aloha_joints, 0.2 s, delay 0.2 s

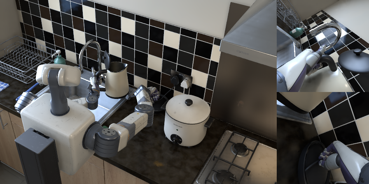R joints 73 1 -96 36 -143 36 -150, 803 -41 33, 33 -31 -89, 86 48 16, 1, tips 15 36 125, 21 49 125, 4 54 127, -13 47 122, -27 49 109. L joints 31 31 -48 89 119 64 12, 697 256 188, 95 -22 22, -22 -98 -4, 0, tips 65 -96 79, 21 -34 66, 5 -35 56, -11 -34 54, -29 -43 66. Torso joints 804. Base. Camera -747 -861 1479, 67 40 -62, 53 -85 2
[0.535, 0.540, -0.838, 1.550, 2.086, 1.120, 0.208, 0.00, 0.065, -0.096, 0.079, 0.021, -0.034, 0.066, 0.005, -0.035, 0.056, -0.011, -0.034, 0.054, -0.029, -0.043, 0.066, 1.278, 0.018, -1.670, 0.628, -2.487, 0.626, -2.609, 0.01, 0.015, 0.036, 0.125, 0.021, 0.049, 0.125, 0.004, 0.054, 0.127, -0.013, 0.047, 0.122, -0.027, 0.049, 0.109, 0.804, 0.000, 0.000, 0.000]

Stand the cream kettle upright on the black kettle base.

[0.533, 0.536, -0.833, 1.557, 2.082, 1.126, 0.223, 0.00, 0.064, -0.096, 0.080, 0.022, -0.036, 0.062, 0.005, -0.039, 0.055, -0.011, -0.035, 0.051, -0.029, -0.044, 0.065, 1.290, 0.046, -1.671, 0.686, -2.501, 0.652, -2.585, 0.00, 0.016, 0.052, 0.120, 0.020, 0.043, 0.123, 0.004, 0.048, 0.124, -0.013, 0.047, 0.122, -0.028, 0.049, 0.109, 0.804, 0.000, 0.000, 0.000]
